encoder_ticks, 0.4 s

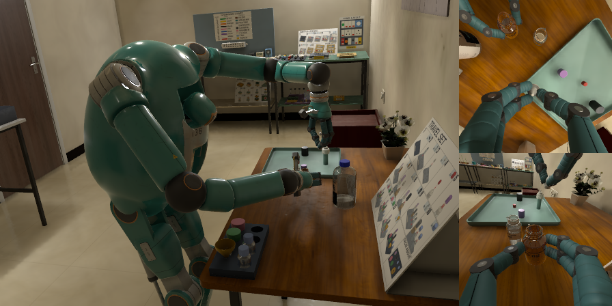R joints 49 32 -59 85 111 -29 12, 450 92 53, 11 92 -37, 99 -6 14, 28, tips 0 -23 145, 12 22 146, -12 22 146. L joints 67 56 -51 99 76 -95 10, 480 220 134, 0 0 -100, -73 68 0, 4, tips 0 9 144, 12 -13 147, -12 -11 146. Torso joints 472. Base. Camera 627 -1092 587, -32 88 -34, 95 31 -8
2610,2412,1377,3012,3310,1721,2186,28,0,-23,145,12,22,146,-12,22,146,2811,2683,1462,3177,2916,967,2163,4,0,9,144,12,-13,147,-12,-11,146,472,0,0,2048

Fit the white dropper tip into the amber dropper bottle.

2509,2387,1451,2986,3385,1704,2125,13,0,4,133,12,0,138,-12,0,138,2838,2560,1423,3195,2871,946,2293,0,0,6,142,12,-8,144,-12,-8,144,472,0,0,2048
